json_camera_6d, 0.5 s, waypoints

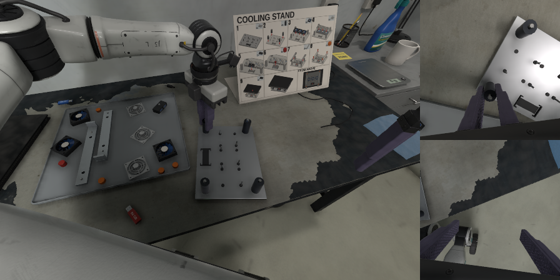R 366 60 337, 0 62 78, 97 20 -16, 128. L -13 -54 578, 0 62 78, 61 62 -49, 22. Base. Head 15 52. Camera 469, 0 -62 -78
{"right": {"position": [0.366, 0.060, 0.337], "rotation": [0.251, -0.759, 0.601, 0.968, 0.197, -0.156], "gripper": 0.128}, "left": {"position": [-0.013, -0.054, 0.578], "rotation": [0.791, -0.479, 0.381, 0.612, 0.620, -0.492], "gripper": 0.022}, "base": [0.000, 0.000, 0.000], "head": [0.253, 0.901]}

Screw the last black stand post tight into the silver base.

{"right": {"position": [0.366, 0.060, 0.337], "rotation": [0.251, -0.759, 0.601, 0.968, 0.197, -0.155], "gripper": 0.128}, "left": {"position": [-0.014, -0.053, 0.579], "rotation": [0.705, -0.554, 0.442, 0.709, 0.552, -0.439], "gripper": 0.034}, "base": [0.000, 0.000, 0.000], "head": [0.252, 0.900]}
